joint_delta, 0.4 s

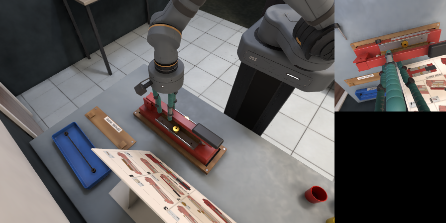R joints -46 93 42 105 -7 38 90, 431 -161 112, 3 1 -100, -50 87 -1, 41. Torso joints 793. Base. Camera 724 129 665, -42 -42 -80, -68 74 -3

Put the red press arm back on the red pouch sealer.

R512481519486479511520489 B500500500
